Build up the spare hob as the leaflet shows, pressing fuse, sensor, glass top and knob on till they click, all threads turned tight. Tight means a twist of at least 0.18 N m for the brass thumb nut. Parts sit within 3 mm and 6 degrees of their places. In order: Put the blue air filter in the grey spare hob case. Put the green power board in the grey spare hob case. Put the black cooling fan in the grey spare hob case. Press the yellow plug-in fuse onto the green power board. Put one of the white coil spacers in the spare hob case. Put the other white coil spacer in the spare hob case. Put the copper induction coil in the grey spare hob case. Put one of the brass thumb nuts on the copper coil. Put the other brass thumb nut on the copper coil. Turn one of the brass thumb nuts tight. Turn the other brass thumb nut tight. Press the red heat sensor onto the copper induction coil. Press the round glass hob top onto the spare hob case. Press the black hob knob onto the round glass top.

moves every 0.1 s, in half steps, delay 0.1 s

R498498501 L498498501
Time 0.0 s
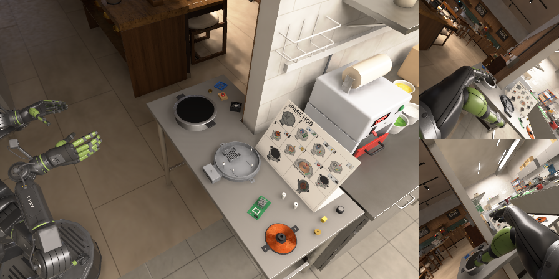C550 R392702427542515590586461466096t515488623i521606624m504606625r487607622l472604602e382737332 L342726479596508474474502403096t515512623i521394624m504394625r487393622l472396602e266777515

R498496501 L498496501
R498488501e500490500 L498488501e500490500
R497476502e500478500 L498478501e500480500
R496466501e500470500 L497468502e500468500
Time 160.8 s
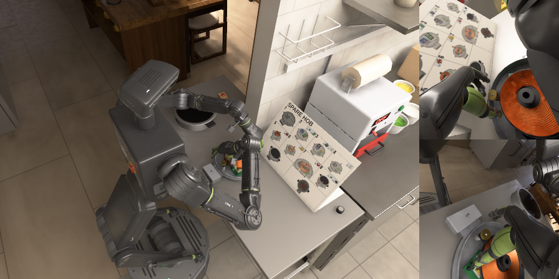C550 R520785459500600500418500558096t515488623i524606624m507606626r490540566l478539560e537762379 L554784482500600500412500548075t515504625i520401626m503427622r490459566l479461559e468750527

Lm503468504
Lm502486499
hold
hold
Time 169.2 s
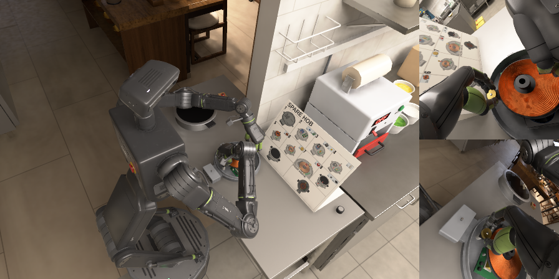C550 R521787459500600500446500584014t509533623i525563625m506561625r490542556l478541551e533765371 L555785481499600500438500578016t519470624i525439625m507439625r490458556l478459551e472747526

R497496500
Rt514531485i496484493m501486493r500501500
hold
Rt515531485i495483493 Lt496467485i497518493m498515493r499499500
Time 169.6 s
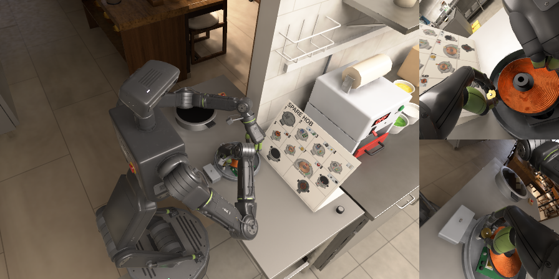C550 R521787459500600500448500585013t510534623i526563625m506560624r490543556l478542551e533765371 L555785481499600500439500580016t519470624i524439625m507439625r490458556l478459551e472747526

hold
L494498499
hold
L496500498
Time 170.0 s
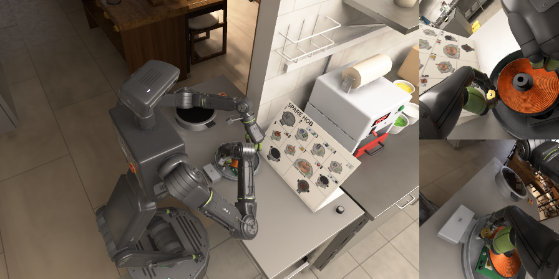C550 R521786459500600500448500585014t512533623i525564625m506559624r490543556l478542551e533765371 L554785481499600500439500580015t518470624i526440625m506439625r489457556l478459551e472747526

Rt514532485i496481493
Lt496467485i495517493m500516492
R494496499500504500500 L496498498500504500500
R494496499500516500500 L496498498500516500500
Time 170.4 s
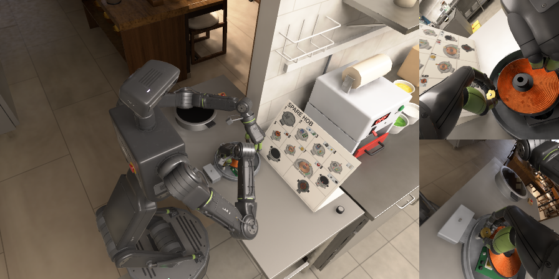C550 R521786459500600500448500586014t513533623i525565625m506559624r490543556l478542551e533765371 L554785481499600500440500580015t517470624i524440625m506439625r489457556l478459551e472747526

R493496498500530500500 L497498500500530500500
R493496498500538500500e479516488 L497498500500538500500
R494498499500536500500 L497498500500536497500
R494496499500524500500 L497498500500524497500t495467485m499515493
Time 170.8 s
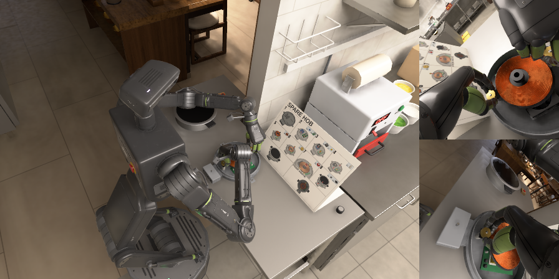C550 R521786459500600500469500595014t513533623i524565625m506559624r490543556l478542551e529767368 L554785481500600500460500592016t517470624i523439625m507439625r489457556l478459551e476745523

Rt514532484i496480492m499488494 L497498500500510500500
hold
hold
Rt512525490i497484495m500491496 Lt497475490i499513495m499512495
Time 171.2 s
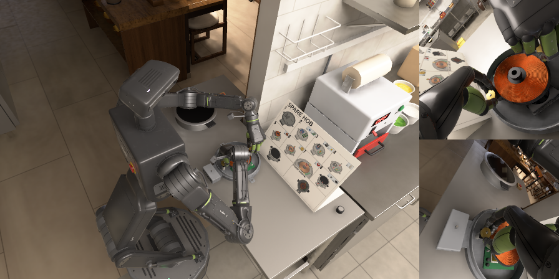C550 R521786459500600500473500596015t513532624i525565625m506559625r490543556l478542551e529768368 L554785481500600500464500593016t517470624i524439625m506439625r489457556l478459551e477744523

Rt504509498i499495499m500497499 Lt498491498i500505499m500504499
Rt500499500i500501500m500501500 Lt500501500i500499500m500499500
Rt500497500i500503500m500503500 Lt500503500i499497500m501497500
R496498501t501496500i500505500m500504500 Lt499504500i499495500m500495500
Rt502489500i499510500m501512500r500499502l500498504 Lt498509500i500489500m500489500r500502503l500500503
Rt503489500i499507500m501513500r500498506l500499503 Lt498508500i500491500r501503504l500501503
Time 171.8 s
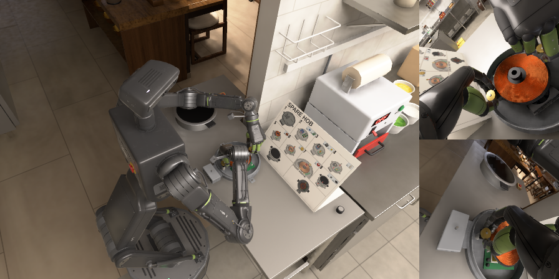C550 R521786459500600500473500596027t513527624i525571625m506566625r490543557l478541552e529768368 L554785481500600500464500593028t517476624i523433626m506433626r490458557l478459551e477744522

Rt502493500i499501500m501507500r500499504l501498506 Lt498504500m500495500r500502507l501502506
Rt501499500l500499503 Lt499500500i500499500l500501503
Rr500500502l500500503 Lr500501503l500500502
Rl500500502 Lr500500502l500500502
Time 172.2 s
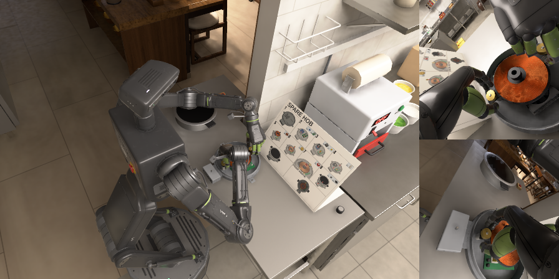C550 R521786459500600500474500596037t515521624i524573625m507573625r490541562l478540557e529768368 L554785481500600500464500593037t516480624i523428625m506428626r490460564l478460556e477744522

Rt500501501r500500502 Lr500500502
R497498500r500500502
Rr500500502l501500501 Lr500500501l501500501
Rr500500502 Lr500500501
Rl500500501
Rr500499501 Ll500501501
hold
Rr500499501 L498498501
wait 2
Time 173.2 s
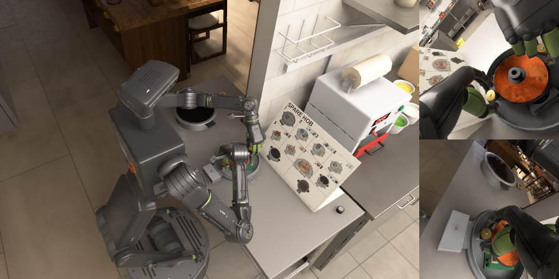C550 R521786459500600500474500596036t515521625i523572625m507573625r490540566l478539559e529768368 L554785481500600500464500593037t516479624i523428625m506428626r490460566l478461559e477744522

hold
L497496500500484500500
L497496500500468500500
L497498502500462500500
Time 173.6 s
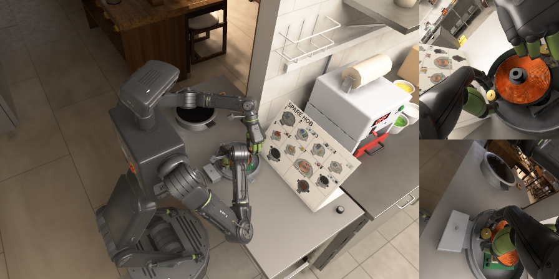C550 R521786459500600500474500596036t515521625i523572625m507573625r490540566l478539559e529768368 L554785481499600500454500589037t516479624i523428625m506428625r490460566l478461559e475745524

L497498502500462500500
L497498500499462498500e480506517
L497498500499462498500
L497498500500462500500
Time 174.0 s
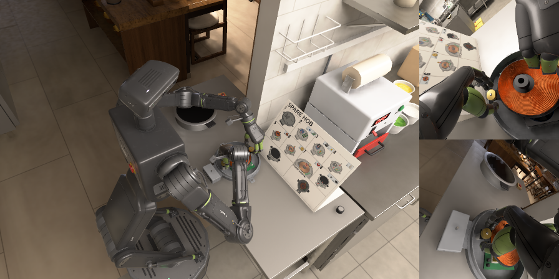C550 R521786459500600500474500596036t515521625i523572625m507573625r490540566l478539559e529768368 L554785482500600500431500572037t516479624i523428625m506428625r490460566l478461559e470747527

L499496498500462500500
L497498500500462500500
L498498501500466500500
L497498500502480499500
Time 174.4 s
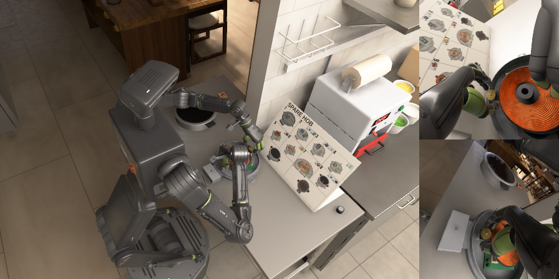C550 R521786459500600500474500596036t515521625i523572625m507573625r490540566l478539559e529768368 L554785482500600500414500551037t516479624i523428625m506428625r490460566l478461559e468749528

hold
L497498500500498500500
hold
hold
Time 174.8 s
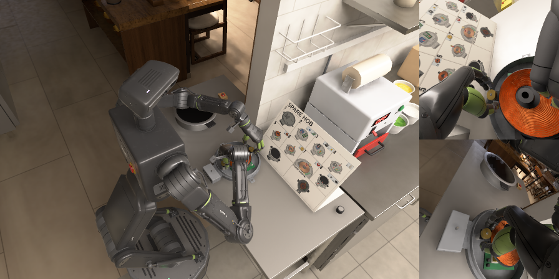C550 R521786459500600500474500596036t515521625i523572625m507573625r490540566l478539559e529768368 L554785481500600500412500547037t516479624i523428625m506428625r490460566l478461559e468749528

L500500500500502500500t499495500i501505500m500505500
L502502499
Li500505500m500506500
Lt500496500i500506500m500506500
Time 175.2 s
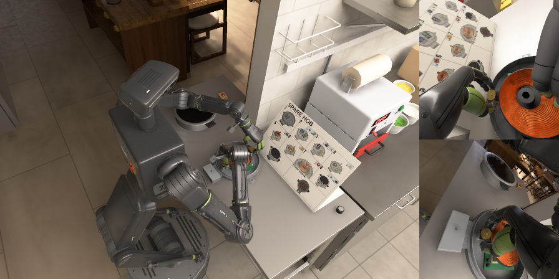C550 R521786459500600500474500596036t515521625i523572625m507573625r490540566l478539559e529768368 L555785481500600500412500548027t515475624i524433626m506433626r490460566l478461559e468750528

Lt500496500i500506500m500506500
Lt500496500i500506500m500506500
Lt500501500i500506500m500506500
L497498500t500499499i500502499m500501499
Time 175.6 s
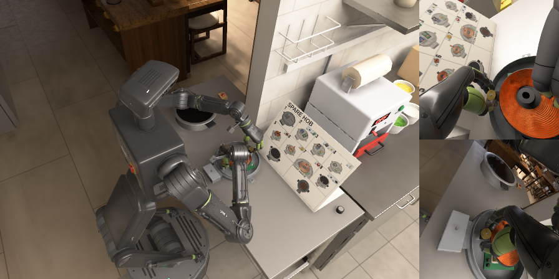C550 R521786459500600500474500596036t515521625i523572625m507573625r490540566l478539559e529768368 L555785481500600500412500548020t515474625i524439626m506439626r490460566l478461559e468750528

Lt502485496i498507497m500506496r500500499l501499499
Lt503471490i497513495m499512494r500500497l501500497
Lt505463485i497518493m499516492l501500497
Lt505465485r500500497l501500497
Li497519492m499517492r500500497l501500497
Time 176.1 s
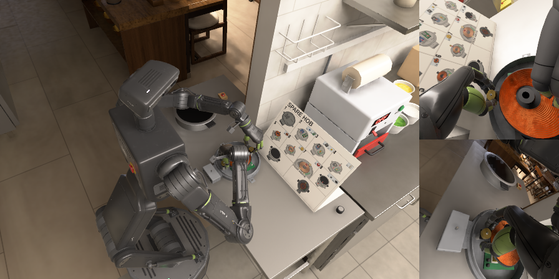C550 R521786459500600500474500596036t515521625i523572625m507573625r490540566l478539559e529768368 L555785482500600500412500548016t514470624i524439625m506440625r490460563l479461557e468750528

Lt505466485
Lr500500497l500500498
hold
L499496498m501515492r500499497l500499498
L498496497
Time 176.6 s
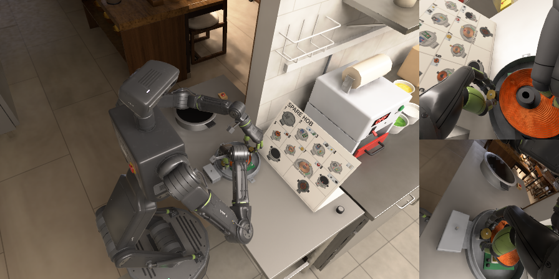C550 R521786459500600500474500596036t515521625i523572625m507573625r490540566l478539559e529768368 L555785481500600500412500548015t514470624i525439625m504441625r490460559l479461553e468750528

hold
L498496497r500499498l500499499
hold
hold
L498496497500516500500r499498499l500499499
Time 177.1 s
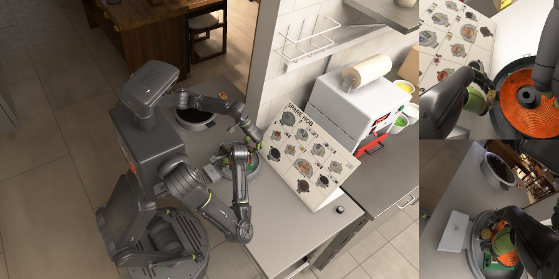C550 R521786459500600500474500596036t515521625i523572625m507573625r490540566l478539559e529768368 L555785482500600500412500548015t514470624i525439625m506441625r490459557l479459551e468750528

L498496497500532500500
L498496497500538500500
L496496495499538498500
L496496495499538498500
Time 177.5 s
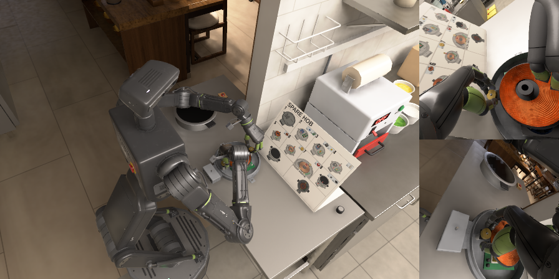C550 R521786459500600500474500596036t515521625i523572625m507573625r490540566l478539559e529768368 L555785482500600500427500568015t518470624i525439625m506442624r490457556l478458551e470747527

L496496495500536500500
L496496495500524500500
Lt498466485i495520492m500512494
hold
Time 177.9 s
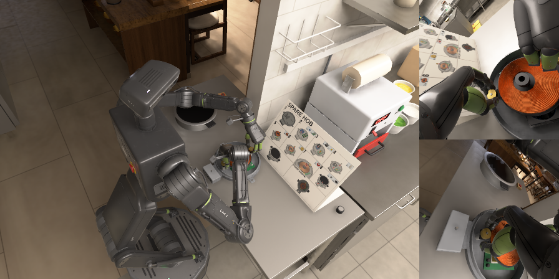C550 R521786459500600500474500596036t515521625i523572625m507573625r490540566l478539559e529768368 L555785482500600500439500579014t521470624i525439625m505443624r490457556l478458551e472746526

hold
L495496496500516500500t496466484
L495496496500532500500
L495496494500538500500t494467485i496521491
L494496495500536500500
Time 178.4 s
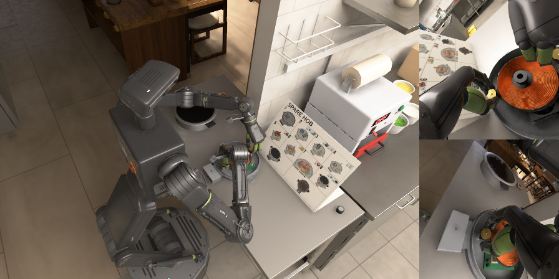C550 R521786459500600500474500596036t515521625i523572625m507573625r490540566l478539559e529768368 L555785482500600500451500587013t522469624i524438626m505443624r490457556l478458551e475745525

L494496495500524500500
Lt491467485m500510495
L494496495500504500500
Lt489467485
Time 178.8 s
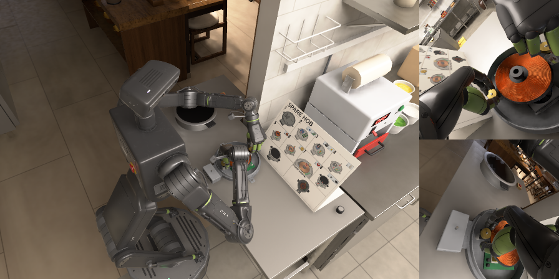C550 R521786459500600500474500596036t515521625i523572625m507573625r490540566l478539559e529768368 L555785482501600500463500593013t522469624i524438626m505444624r490457556l478458551e477744523

L497498500500500500500
hold
Lt488467484
hold
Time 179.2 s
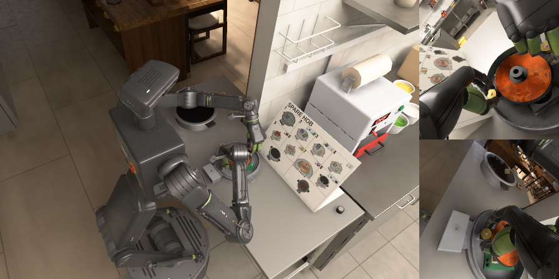C550 R520786459500600500474500596036t515521625i523572625m507573625r490540566l478539559e529768368 L555785482501600500462500592013t521469624i524438626m505444624r490457556l478458551e477744523

L497498500500500500500t487467484
hold
hold
hold
Lt491468486i497520492
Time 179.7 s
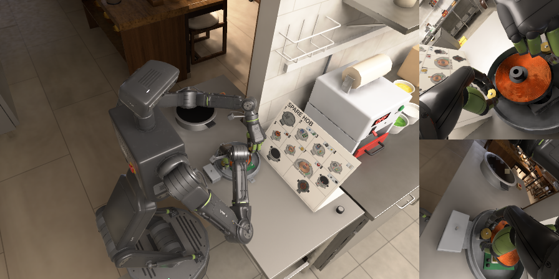C550 R520786459500600500474500596036t515521625i523572625m507573625r490540566l478539559e529768368 L555785482501600500461500592014t519469624i524438626m505443624r490457556l478458551e477744523

Lt494484495i498510497m501505498
Lt501500500i499500500m500499500
Lt500502500i499497500m500498500
Lt500503500i500496500m499495500
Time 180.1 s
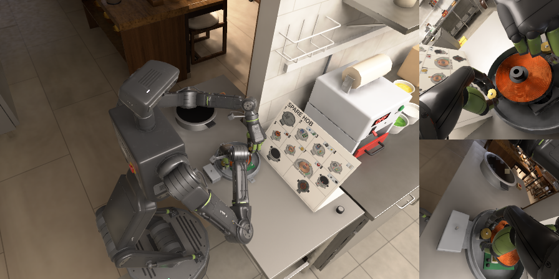C550 R521786459500600500474500596036t515521625i523572625m507573625r490540566l478539559e529768368 L555785482501600500461500592018t520472624i524436626m505442624r490457556l478458551e477744523

L497498500t497509499i500490499m500486500r500501502l500501502
Lt496510500m501484501r500501504l500501503
Lt496505500i499495499m502489500r501503505l501502506
Li499499500m501497500r500501506l500501504
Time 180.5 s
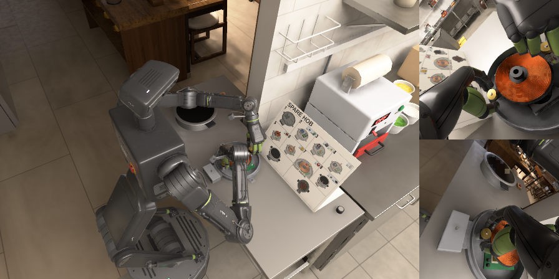C550 R520786459500600500474500596036t515521625i523572625m507573625r490540566l478539559e529768368 L555785482500600500462500592039t516481624i524427625m505427625r490459560l478460554e477744523

Lt499498500m501501500r500500504l500500502
Lr500499503l500500502
Li500501500r500500502
Lr500500502
Ll501500501
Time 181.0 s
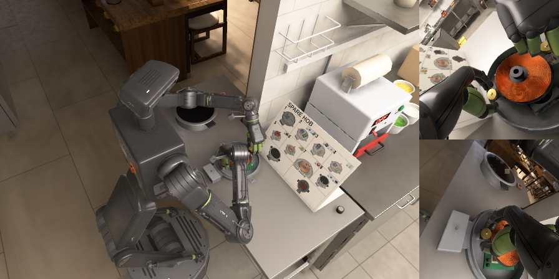C550 R521786459500600500474500596036t515521625i523572625m507573625r490540566l478539559e529768368 L555785482501600500462500592036t515479624i523428625m506428625r490459566l479460559e477744523

Lr500500501l501500501
hold
L497496500l500501501
R497496500
R499484498 L494484499
R500466497500502500500 L488470497500496500500
R515458484498510504500 L468462507500488500500
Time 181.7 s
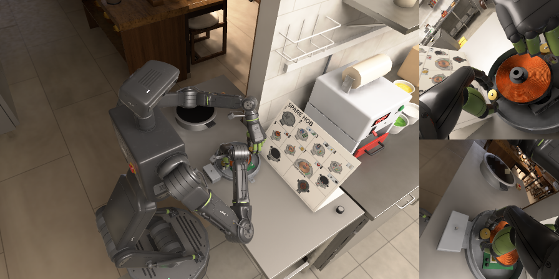C550 R521783459500600500474500597036t515521625i523572625m507573625r490540566l478539559e530767369 L554782481501600500461500592036t515479624i523428625m506428625r490459566l478461559e476743524

R537458462499520508500 L442468526500476500500
R555462444498530511500 L429474553500464500500
R567468435498538517500 L432478576500456500500
R573474431500546520500 L440484590498448501500
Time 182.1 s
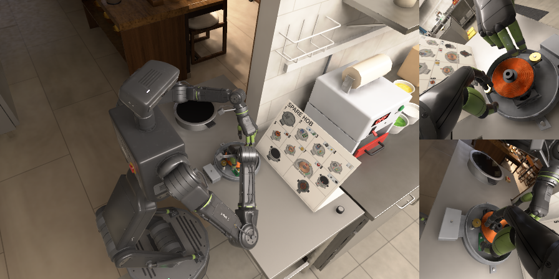C550 R532775448491600500495500600036t515521625i523572625m507573625r490540566l478539559e532762358 L542776492501600501440500580036t515479624i523428625m506428625r490459566l478461559e460745537

R573478428501550522500 L446490595498444501500
R572480429503550520500e477476430 L453492595498442501500
R570482430504552519500e472478436 L459492593500442500500
R569484429506552521500e469478438 L464494589500442500500
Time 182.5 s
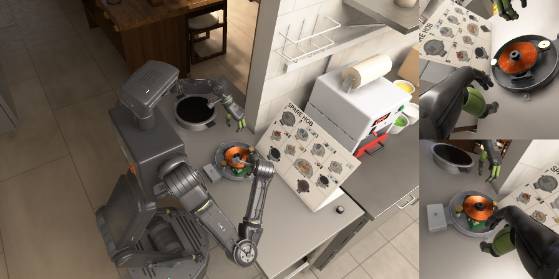C550 R547771433477597508532499595036t515521625i523572625m507573625r490540566l478539559e527756342 L532775512501600500412501548036t515479624i523428625m506428625r490459566l478461559e441744546

R571486427507552520500 L469496588500440500500
R571490427510550517500 L470498587500440503500
R569492429511546514500 L472498586500440503500
R564496432510540513500 L475500586500440500500
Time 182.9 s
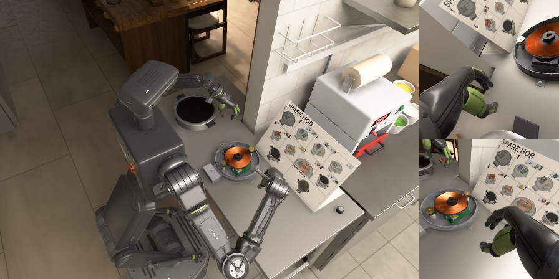C550 R562769418470592525564500576036t515521625i523572625m507573625r490540566l478539559e519752331 L525774531500600500400500505036t515479624i523428625m506428625r490459566l478461559e429741549

R556498438507532510500 L476502588500442500500
R546506451508524507500 L478504591501442502500e475488506
R536514461505518504500 L479506593501440502500
R521514474502510503500 L480506597500440500500
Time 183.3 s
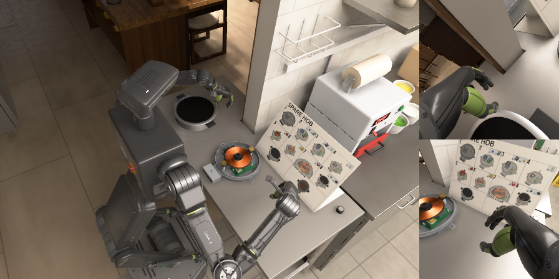C550 R572770408471588537578500562036t515521625i523572625m507573625r490540566l478539559e514753328 L521775550500600500408500461036t515479624i523428625m506428625r490459566l478461559e423739550

R507504490 L483508600500442500500
L489512603501444502500
R498498501499500498500 L494516602503446500500
L501522594503454500500
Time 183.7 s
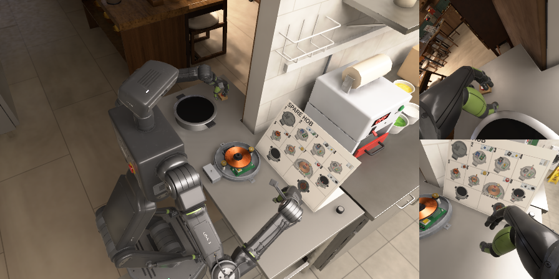C550 R574771406471588537579500561036t515521625i523572625m507573625r490540566l478539559e514753328 L519778572500600500432500427036t515479624i523428625m506428625r490459566l478461559e426740550

R497498500 L509526583500462500500
L518526564500472500500
L524526545502480499500
L519520526503488500500
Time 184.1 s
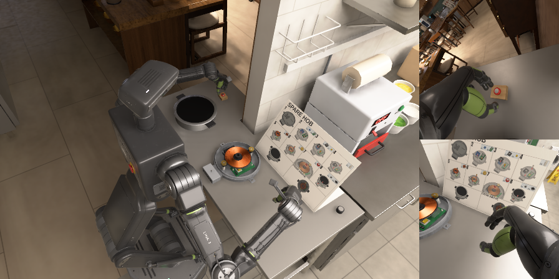C550 R574771407471588537579500561036t515521625i523572625m507573625r490540566l478539559e513753328 L522784587500600499450499413036t515479624i523428625m506428625r490459566l478461559e435742548

L510508510
L502500499
hold
hold
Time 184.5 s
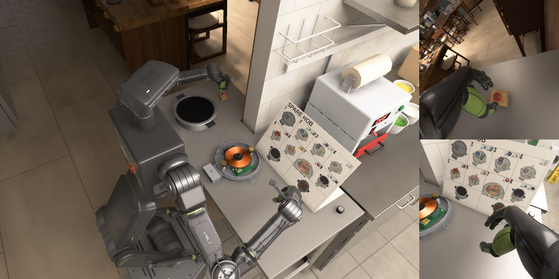C550 R574771406471588537579500561036t515521625i523572625m507573625r490540566l478539559e513753328 L523785588500600500452500412036t515479624i523428625m506428625r490459566l478461559e437743547

hold
hold
L501500502
hold
hold
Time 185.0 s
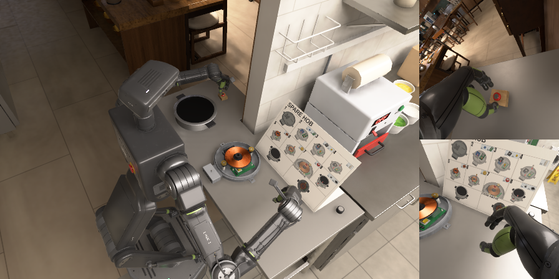C550 R574771406471588537579500561036t515521625i523572625m507573625r490540566l478539559e513753328 L524786589500600500452500412036t515479624i523428625m506428625r490459566l478461559e437743547

hold
Lt499501501i500498501m500501500
Lt500509502i499489502m499511494
Lt500521501i496477501m499524477
Lt500528499i493473498m500527458
Lt500524497i495479497m499516462
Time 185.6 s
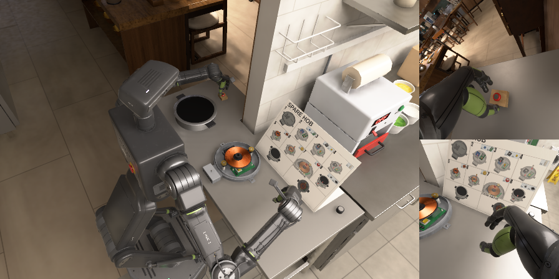C550 R574771406471588537579500561036t515521625i523572625m507573625r490540566l478539559e513753328 L524786589500600500452500412049t515493626i522411627m507447609r490459566l478461559e437743547

hold
Li497496499m501500489
Lm500500495
Lt500499500i498501500
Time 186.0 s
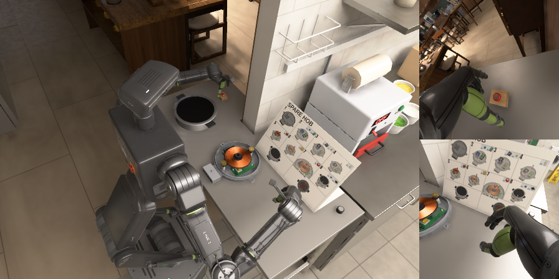C550 R574771406471588537579500561036t515521625i523572625m507573625r490540566l478539559e513753328 L524786589500600500452500412071t515512623i516395624m506457576r490459566l478461559e437743547

L497500500t500485501i499511501
L496504498t500483499i500512501
L494508499t500485495i500512499
L496508498t500489489i500511490
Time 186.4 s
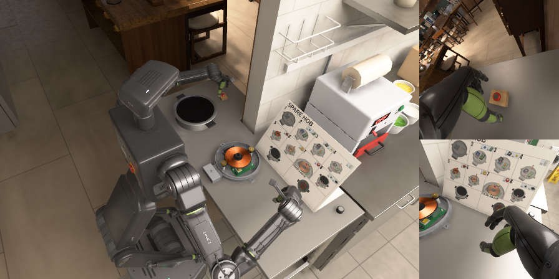C550 R574771406471588537579500561036t515521625i523572625m507573625r490540566l478539559e513753328 L523787588500600500452500412050t515497623i515408626m506457575r490459566l478461559e437743547

L497508500t501489485i501512483
L499508498t501489488i501510485
L497510500t501489493i501509492
L497510500t500497498i500503498
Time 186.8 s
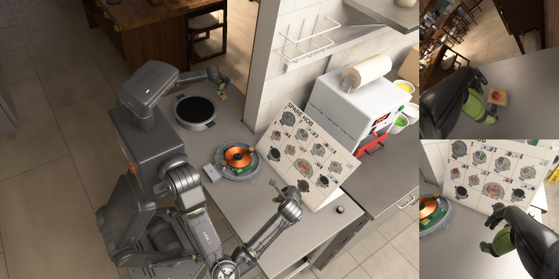C550 R574771406471588537579500561036t515521625i523572625m507573625r490540566l478539559e513753328 L523789588500600500452500412028t516482608i516423609m506457575r490459566l478461559e437744547

L499510498t501496499i501505499
L499508498t500498499m500500499
L499508498t500491498i501509497m500500497r500500498l501499498
L497508500t499500499i500504499m500500499r500501500l501500500
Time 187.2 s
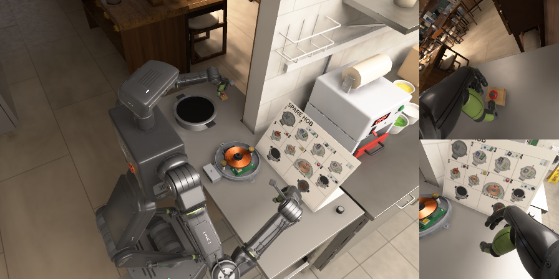C550 R574771406471588537579500561036t515521625i523572625m507573625r490540566l478539559e513753328 L523791588500600500452500412020t517477606i517429607m506457574r490459566l478461559e437745546

L497510500t501492498i502510497m500500498r500500498l500500498
L498510501t500503501i499496502m500500502r500500501l500500501
L498510501i499495502
L497508500
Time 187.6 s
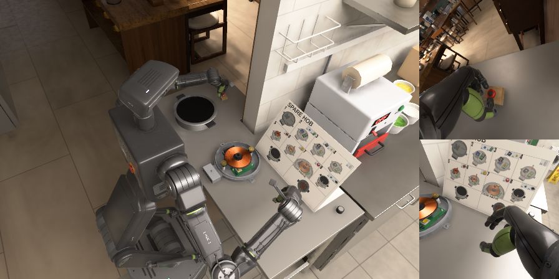C550 R574771406471588537579500561036t515521625i523572625m507573625r490540566l478539559e513753328 L523794589500600500452500412013t517473605i517433607m506457573r490460565l479461558e437746546

L499506498
L499506498
L497506500
L497504500
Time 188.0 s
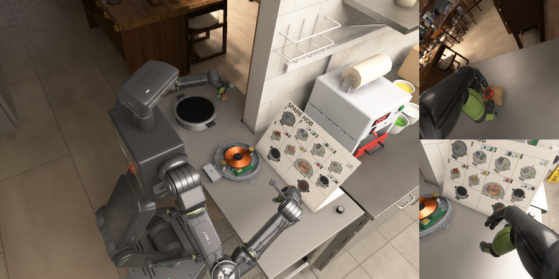C550 R574771406471588537579500561036t515521625i523572625m507573625r490540566l478539559e513753328 L523796588500600500452500412019t516477606i517429608m506457574r490460566l479461559e437747545

L497504500
L497506500
L497508500
L497498500500500500500
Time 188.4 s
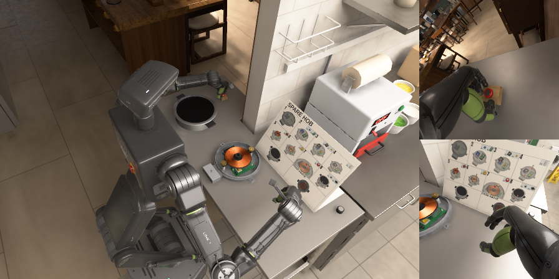C550 R574771406471588537579500561036t515521625i523572625m507573625r490540566l478539559e513753328 L523796589500600500452500412019t517477606i517430607m506457574r490460566l479461559e437747545

hold
hold
hold
Li500499501
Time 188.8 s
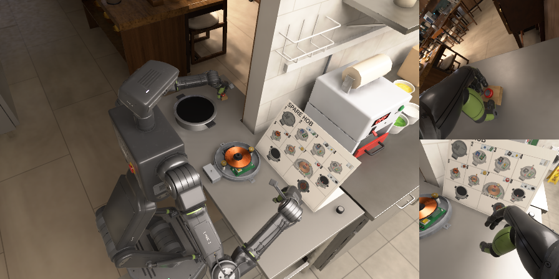C550 R574771406471588537579500561036t515521625i523572625m507573625r490540566l478539559e513753328 L523796589500600500452500412019t517477606i517429608m506457574r490460566l479461559e437747545

hold
Lt501497500i500503501
Lt501495500i500505500
hold
Li500505500
L499500498i501505500
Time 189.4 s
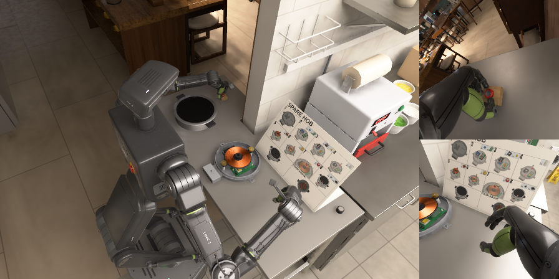C550 R574771406471588537579500561036t515521625i523572625m507573625r490540566l478539559e513753328 L523796589500600500452500412012t517472606i517434608m506457574r490460566l479461559e437747545

Lt500499500i501505500
Lt500502500i500501500
Lt500499499i500502499m500499498r500500499l500500499
Lt500496498i500503498m500500497r500500497l500500497
